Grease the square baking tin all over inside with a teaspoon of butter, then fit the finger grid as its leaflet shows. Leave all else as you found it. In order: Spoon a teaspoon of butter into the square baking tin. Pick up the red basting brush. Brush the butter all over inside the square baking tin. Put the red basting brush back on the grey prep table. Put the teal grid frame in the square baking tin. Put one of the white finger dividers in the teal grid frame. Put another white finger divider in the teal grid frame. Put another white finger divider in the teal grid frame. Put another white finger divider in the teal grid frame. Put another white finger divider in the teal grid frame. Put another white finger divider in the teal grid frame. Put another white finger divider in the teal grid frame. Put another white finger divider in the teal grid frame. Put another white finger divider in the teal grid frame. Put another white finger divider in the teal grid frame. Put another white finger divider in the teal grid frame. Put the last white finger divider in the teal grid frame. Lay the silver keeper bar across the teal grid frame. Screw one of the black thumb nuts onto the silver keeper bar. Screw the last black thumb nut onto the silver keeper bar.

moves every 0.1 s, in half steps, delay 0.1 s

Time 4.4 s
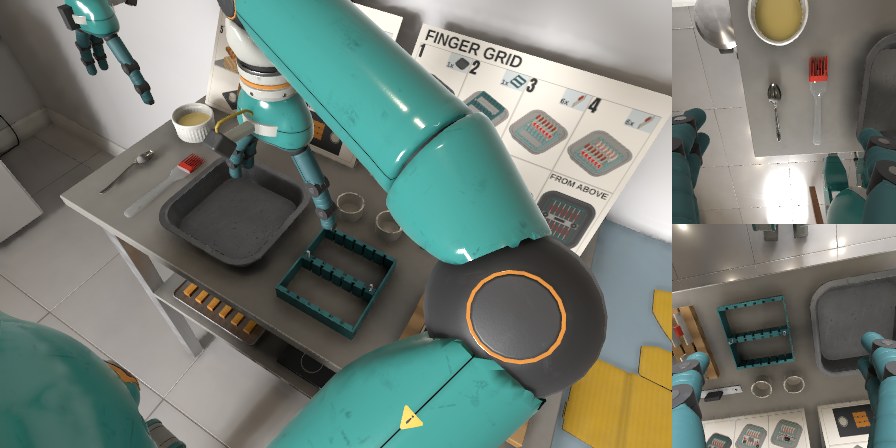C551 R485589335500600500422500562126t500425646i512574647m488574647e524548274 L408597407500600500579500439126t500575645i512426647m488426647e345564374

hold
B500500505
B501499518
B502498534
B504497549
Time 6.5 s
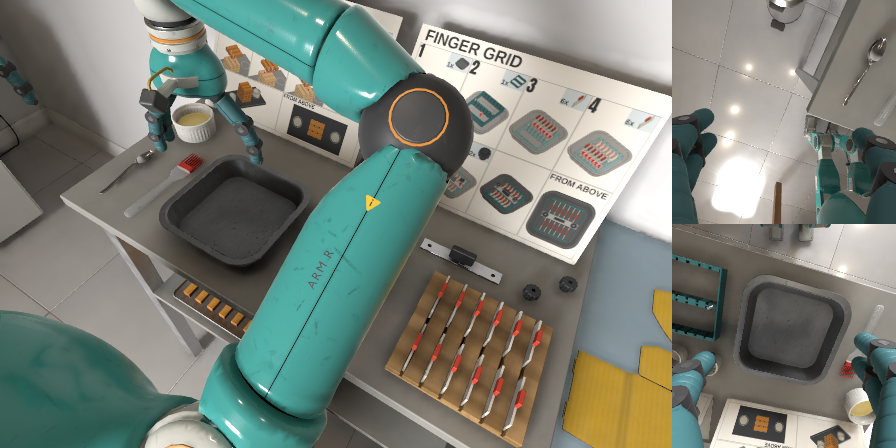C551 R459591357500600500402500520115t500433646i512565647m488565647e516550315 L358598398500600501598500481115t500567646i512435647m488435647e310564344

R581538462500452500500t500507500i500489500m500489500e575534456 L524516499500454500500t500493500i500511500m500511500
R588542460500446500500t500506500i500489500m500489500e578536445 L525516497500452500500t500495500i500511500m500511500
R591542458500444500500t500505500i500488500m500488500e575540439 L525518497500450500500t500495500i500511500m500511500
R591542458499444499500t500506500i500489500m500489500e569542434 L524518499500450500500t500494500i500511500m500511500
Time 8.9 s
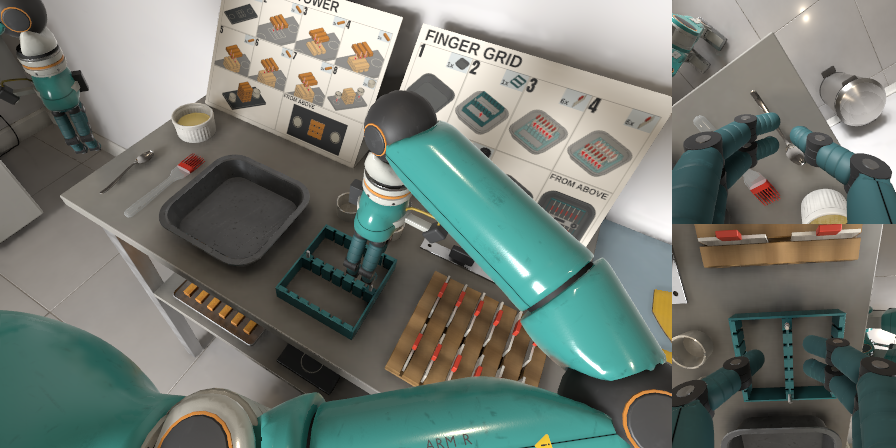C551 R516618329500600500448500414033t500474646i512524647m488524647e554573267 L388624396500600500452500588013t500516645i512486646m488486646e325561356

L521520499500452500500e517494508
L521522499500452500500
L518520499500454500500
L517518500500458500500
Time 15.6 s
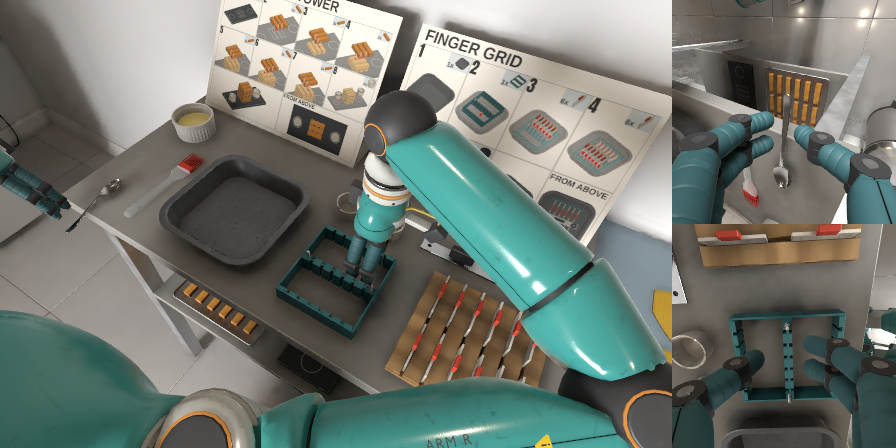C551 R517618329500600500448500414033t500474646i512524647m488524647e554573267 L376637367554584492428551547017t500517646i512483647m488484647e290583321

L487510507486506472500t500498500i500501500m500501500
L486514508482510462500t500496499i500504499m500503499
L484518510477512455500t500499500i500501500m500501500
L490522510475512452500i500501500m500501500
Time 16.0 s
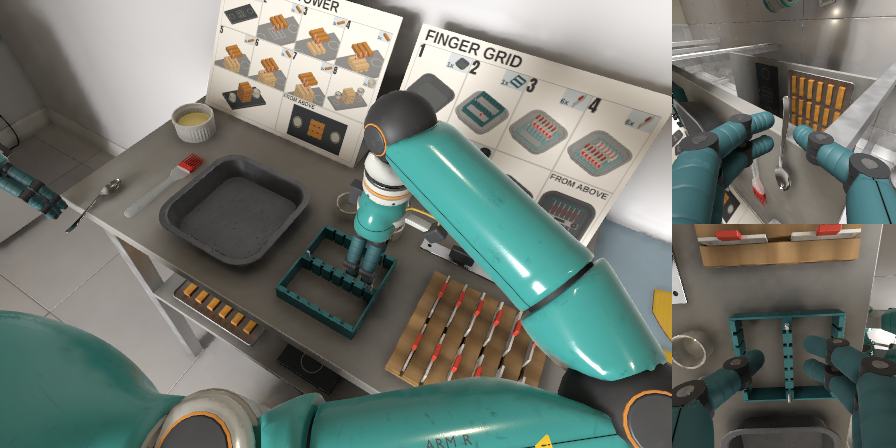C551 R516618329500600500448500414033t500474646i512524647m488524647e554573267 L374639368569569480443570543015t500516646i512484647m488484647e290584320

L499522507476510453500t500501500
L503520506482508459500
L503516506486506466500e528502559
L501512504490504476500e518512538
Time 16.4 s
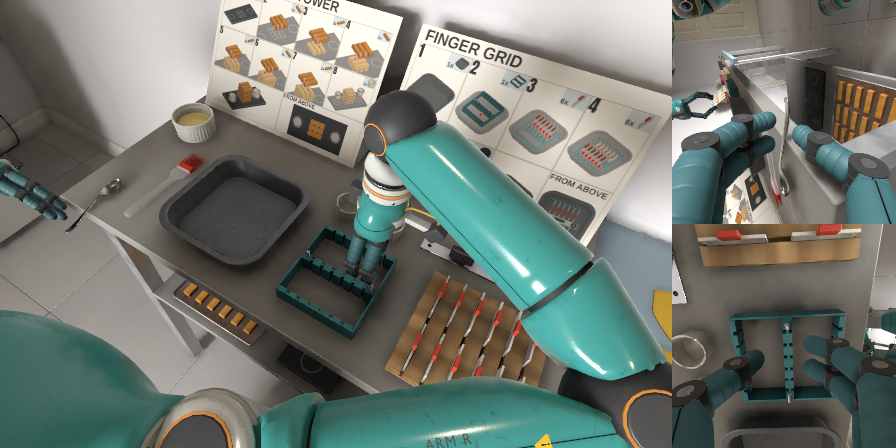C551 R517618329500600500448500414033t500474646i512524647m488524647e554573267 L373643370586536464476592532014t500516645i512485647m488485647e297581336

L501508501492502483500
hold
L501500499
hold
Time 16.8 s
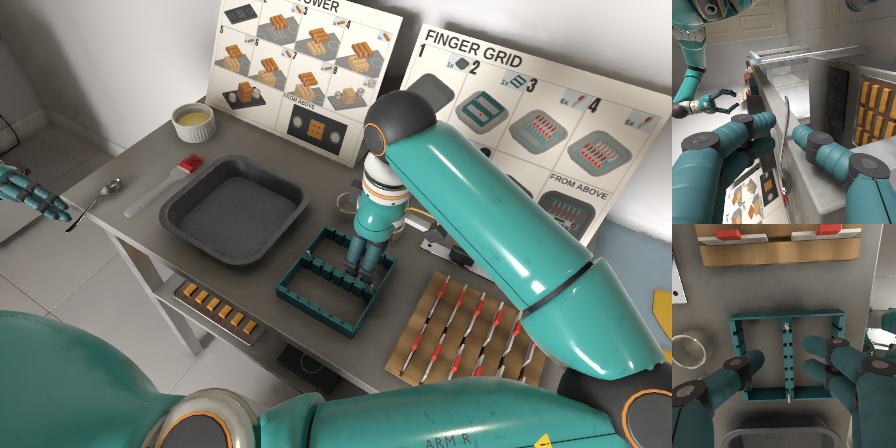C551 R516618330500600500448500414033t500474646i512524647m488524647e554573267 L373644370589525461485595528014t500516645i512485647m488485647e299583339

hold
L507500496494498486500
L514500492487498470500
L514500492486498469500e514524528
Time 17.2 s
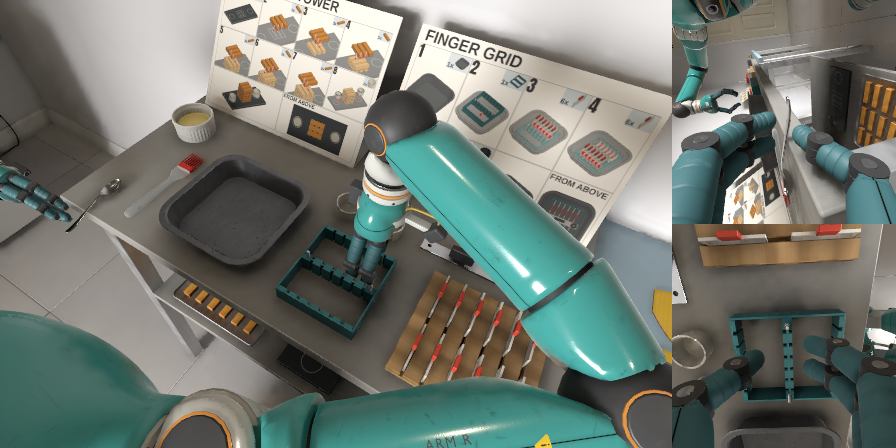C551 R516618329500600500448500414033t500474646i512524647m488524647e554573267 L374644369590521461489596526014t500516645i512485647m488485647e299583340

L513498493487498473500e511524523
L511498494492498483500
L510500496
L507500496
